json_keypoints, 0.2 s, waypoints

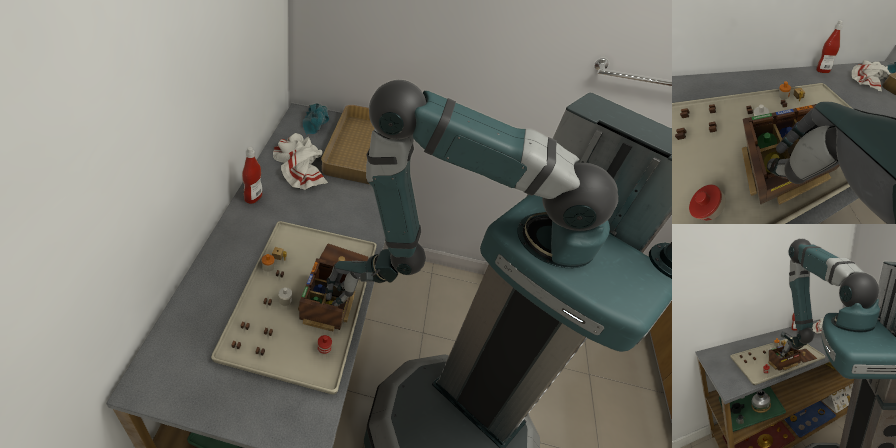R 285 -336 75, 53 0 -85, -16 -98 -10, 5, tips 16 33 124, 15 61 126, 7 43 70. Base. Camera 810 160 1047, -51 -49 -70, -74 67 6
{"arm": {"points": [221.5, -336.6, 177.1, 287.0, -324.4, 76.5, 282.9, -348.5, 73.9], "thumb": [15.7, 32.7, 124.0], "index": [15.4, 61.0, 125.7], "middle": [6.7, 43.4, 69.7]}, "base": [0.0, 0.0, 0.000]}

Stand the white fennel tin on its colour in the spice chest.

{"arm": {"points": [221.5, -336.5, 177.1, 287.0, -324.1, 76.5, 282.9, -348.7, 73.9], "thumb": [15.8, 32.6, 124.1], "index": [15.2, 60.9, 125.7], "middle": [6.4, 43.8, 72.9]}}
